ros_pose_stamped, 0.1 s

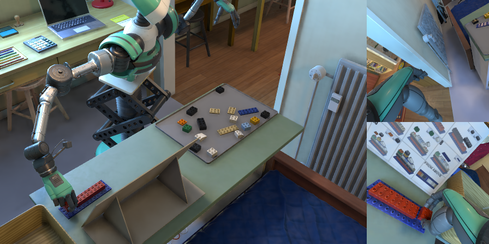R 194 -820 43, 0 0 -100, 93 -37 0, 25, tips 14 27 124, 23 67 125, 5 68 125, -10 43 56, -22 42 51. L 362 436 213, 0 0 -100, -100 0 0, 96, tips 15 12 123, 21 -106 124, 4 -106 125, -13 -107 122, -28 -104 102. Base. Camera 876 -1443 1115, -29 71 -64, 92 38 1
right_pose: {position: {x: 0.1936, y: -0.8202, z: 0.0428}, orientation: {x: -0.828, y: -0.560, z: 0.000, w: 0.003}}
right_gripper: {position: 0.0255}
right_thumb: {thumb_x: 0.0138, thumb_y: 0.0270, thumb_z: 0.1237}
right_index: {index_x: 0.0225, index_y: 0.0673, index_z: 0.1251}
right_middle: {middle_x: 0.0052, middle_y: 0.0676, middle_z: 0.1245}
right_ring: {ring_x: -0.0098, ring_y: 0.0429, ring_z: 0.0562}
right_little: {little_x: -0.0217, little_y: 0.0416, little_z: 0.0511}
left_pose: {position: {x: 0.3615, y: 0.4364, z: 0.2126}, orientation: {x: 0.707, y: -0.707, z: 0.000, w: 0.000}}
left_gripper: {position: 0.0960}
left_thumb: {thumb_x: 0.0150, thumb_y: 0.0120, thumb_z: 0.1231}
left_index: {index_x: 0.0211, index_y: -0.1057, index_z: 0.1242}
left_middle: {middle_x: 0.0040, middle_y: -0.1062, middle_z: 0.1253}
left_ring: {ring_x: -0.0125, ring_y: -0.1069, ring_z: 0.1215}
left_little: {little_x: -0.0281, little_y: -0.1044, little_z: 0.1022}
base: {forward: 0.0000, left: 0.0000, turn_left: 0.000}

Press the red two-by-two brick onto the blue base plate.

right_pose: {position: {x: 0.1933, y: -0.8182, z: 0.0412}, orientation: {x: -0.828, y: -0.560, z: 0.000, w: 0.003}}
right_gripper: {position: 0.0105}
right_thumb: {thumb_x: 0.0168, thumb_y: 0.0579, thumb_z: 0.1118}
right_index: {index_x: 0.0217, index_y: 0.0501, index_z: 0.1198}
right_middle: {middle_x: 0.0051, middle_y: 0.0525, middle_z: 0.1185}
right_ring: {ring_x: -0.0100, ring_y: 0.0424, ring_z: 0.0558}
right_little: {little_x: -0.0210, little_y: 0.0408, little_z: 0.0520}
left_pose: {position: {x: 0.3616, y: 0.4364, z: 0.2125}, orientation: {x: 0.707, y: -0.707, z: 0.000, w: 0.000}}
base: {forward: -0.0001, left: 0.0002, turn_left: 0.000}
